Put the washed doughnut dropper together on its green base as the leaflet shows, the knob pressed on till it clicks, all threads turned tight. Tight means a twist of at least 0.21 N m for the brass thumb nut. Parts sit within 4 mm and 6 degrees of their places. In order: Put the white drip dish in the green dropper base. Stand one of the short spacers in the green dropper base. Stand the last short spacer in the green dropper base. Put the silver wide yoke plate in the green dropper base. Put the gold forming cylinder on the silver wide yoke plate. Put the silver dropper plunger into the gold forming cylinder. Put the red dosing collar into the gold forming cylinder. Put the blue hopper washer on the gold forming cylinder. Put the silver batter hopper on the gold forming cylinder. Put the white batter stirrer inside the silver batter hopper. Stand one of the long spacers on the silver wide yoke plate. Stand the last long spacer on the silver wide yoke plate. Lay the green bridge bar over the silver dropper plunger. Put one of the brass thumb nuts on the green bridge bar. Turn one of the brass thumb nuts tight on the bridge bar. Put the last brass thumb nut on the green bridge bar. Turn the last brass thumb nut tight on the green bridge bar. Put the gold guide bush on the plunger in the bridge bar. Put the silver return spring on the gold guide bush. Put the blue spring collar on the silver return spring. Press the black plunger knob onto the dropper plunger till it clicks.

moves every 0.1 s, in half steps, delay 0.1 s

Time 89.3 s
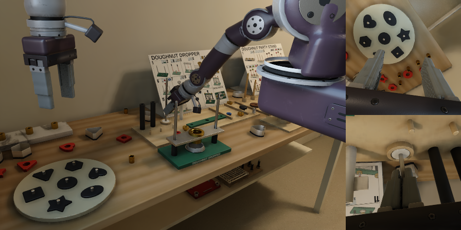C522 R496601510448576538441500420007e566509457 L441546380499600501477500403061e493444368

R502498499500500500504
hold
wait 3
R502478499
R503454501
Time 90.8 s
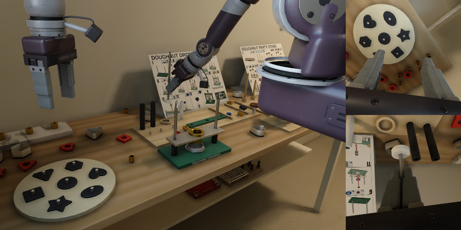C522 R498572496446576535446500416007e567475451 L441546380499600501477500403061e493444368

R552482400500488500500
R561486404499488498500
R565486406497488499500
R564490409498488501500
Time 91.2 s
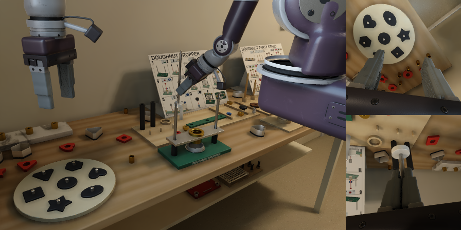C522 R509568474443576531453501412007e569463442 L441546380499600501477500403061e493444368

R558504418500488500500
R551522429500488500500
R535542453
R519556477498496501500
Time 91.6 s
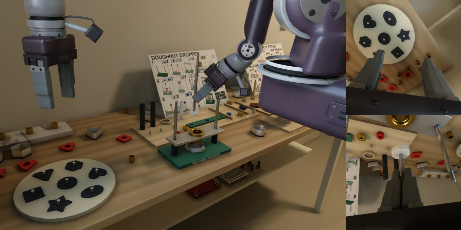C522 R522570456441576525461500408007e571459435 L441546380499600501477500403061e493444368

R508552490
R505538497
R504518500
hold
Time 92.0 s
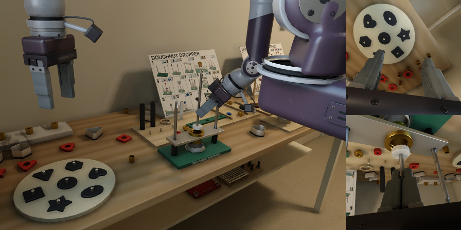C522 R523581453440577523463499407007e567469436 L441546381499600501477500403061e493444368

hold
hold
hold
R503502501
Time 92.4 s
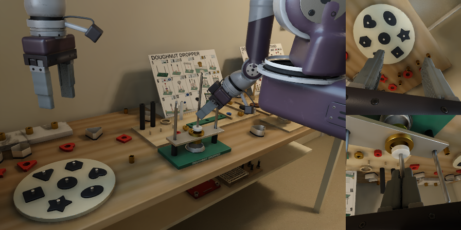C522 R524581453440576523463499407007e567470436 L441546380499600501477500403061e493444368

R503506501
R502508499
R502510499
R503508501
